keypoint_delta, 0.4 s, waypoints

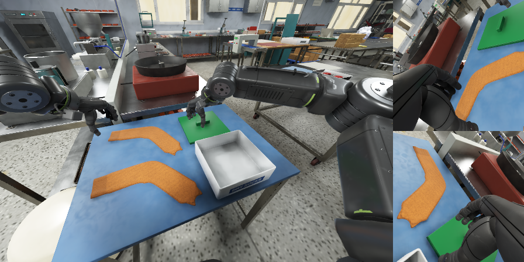R -1 293 412, 0 100 0, -66 -1 75, 59, tips 13 4 105, 18 75 106, 3 77 105, -10 75 102, -23 77 91. L -282 248 325, -10 99 12, -27 9 -96, 57, tips 13 -5 105, 18 -75 106, 3 -75 105, -10 -75 102, -24 -76 91. Base. Camera 1259, 0 64 77, 100 0 0

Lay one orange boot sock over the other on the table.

R456532506501500514498499489t500502500i500498500m500497500r500500500l500500500 L457557545462493569521486524t500500500i500500500m500501500r500500500l501501501
